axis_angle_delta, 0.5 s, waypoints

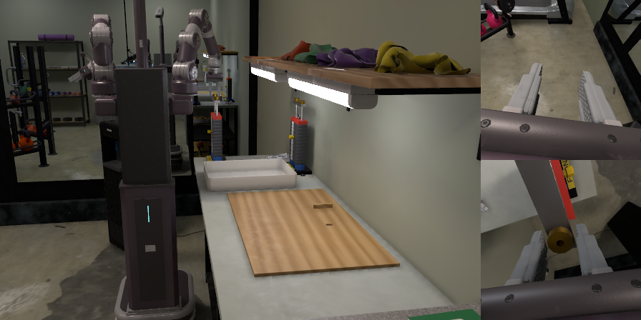R 401 -363 392, -1 1 -100, 13 99 1, 39. L 460 422 477, 23 85 -48, 96 -27 -2, 46. Base. Camera -2050 -156 662, 96 -14 -26, -14 -99 0

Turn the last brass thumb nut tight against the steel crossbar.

right position: 0.0 -0.1 0.0; rotation: 0.01 -0.01 1.00 67.3
left position: 0.0 0.0 0.0
base: 0.0 0.0 0.0
